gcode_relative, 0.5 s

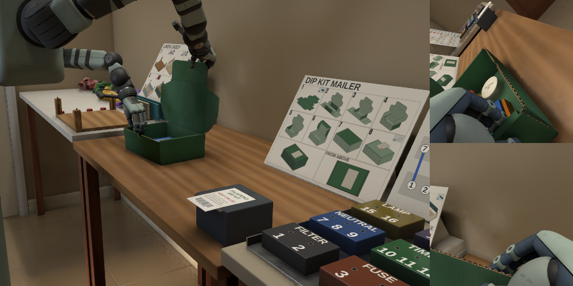R 566 -63 1089, 4 77 -64, 100 2 9, 11, tips 13 26 105, 18 48 106, 4 50 105, -10 51 102. L 414 96 863, 0 -6 -100, -6 100 -6, 7, tips 13 -29 104, 18 -48 104, 3 -49 104, -11 -49 103. Base. Camera -253 -1259 1198, 58 78 -25, 80 -60 0

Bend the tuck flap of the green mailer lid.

T1 G91 G1 X0.0 Y0.0 Z0.0 A0.0 B0.0 C0.0 S0.3
T1 M100 (thumb) 0.6 8.1 -2.2
T1 M100 (index) -0.4 -7.7 -2.5
T1 M100 (middle) -0.2 -3.9 -0.8
T1 M100 (ring) 0.0 -8.4 0.2
T2 G91 G1 X0.0 Y0.0 Z0.0 A0.0 B0.0 C0.0 S0.0
T2 M100 (thumb) 0.7 -8.4 -4.5
T2 M100 (index) -0.6 5.6 -2.2
T2 M100 (middle) 1.0 3.8 -1.0
T2 M100 (ring) 0.8 3.0 -1.9
